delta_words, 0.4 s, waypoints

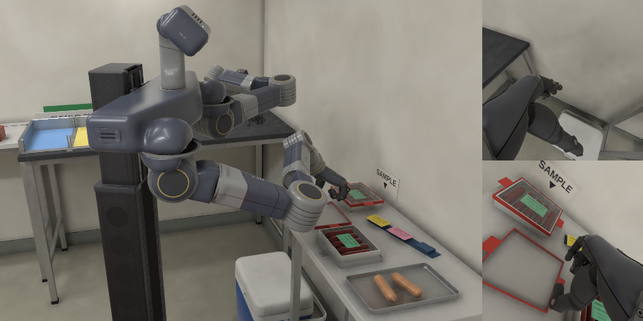R 268 626 1260, 1 100 0, 98 -1 22, 27, tips 16 17 106, 16 76 108, 6 43 74, -10 40 66, -21 39 60. L 52 494 1714, 40 84 -36, -50 -13 -86, 96, tips 15 12 123, 21 -106 124, 4 -106 125, -13 -107 122, -28 -104 102. Base. Camera 694, 0 36 93, 100 1 0

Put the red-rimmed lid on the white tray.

R left 7 down 20 away 47 tipaway 0 open 1t500500500i500500500m500500499r500500500l500500500 L right 0 tipaway 0 B500500500
